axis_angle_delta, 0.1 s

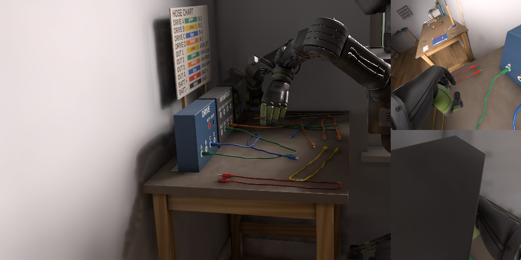R 576 -294 41, 22 6 -97, 4 -100 -5, 4, tips 18 33 107, 19 58 109, 6 45 62, -10 43 56, -22 42 51. L 399 283 137, 24 0 -97, 1 -100 0, 9, tips 18 -30 107, 18 -64 108, 7 -43 74, -10 -40 66, -21 -39 59. Base. Camera 142 1651 504, 32 -91 -26, -95 -31 -7

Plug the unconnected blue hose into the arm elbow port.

right position: 0.0 -0.1 0.3; rotation: -0.07 1.00 0.00 0.8; gripper: 1.2; thumb: 0.0 -0.6 0.0; index: -0.1 0.7 -0.1; middle: 0.0 -0.1 0.6; ring: 0.0 0.0 0.4; little: 0.1 -0.3 0.3
left position: 0.0 0.0 0.0; gripper: 0.9; thumb: -0.1 0.1 -0.1; index: 0.0 0.0 0.0; middle: 0.0 -0.1 -0.1; ring: 0.0 0.0 0.0; little: 0.1 0.0 0.0
base: 0.0 0.0 0.0
